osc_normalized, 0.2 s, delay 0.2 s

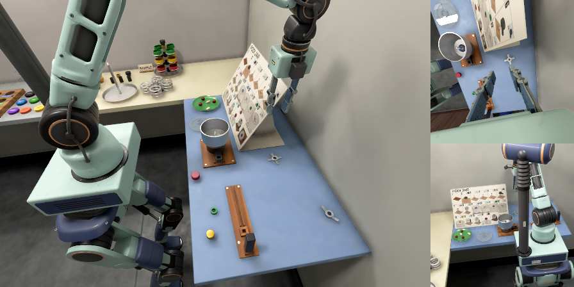R 567 87 1062, -2 10 -99, 100 8 -1, 40. Base. Camera 320 -415 1435, 6 71 -70, 99 -14 -5

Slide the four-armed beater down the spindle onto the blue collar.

[0.039, 0.001, -0.294, 0.006, 0.004, 0.005, 0.42, 0.000, 0.000, 0.000]
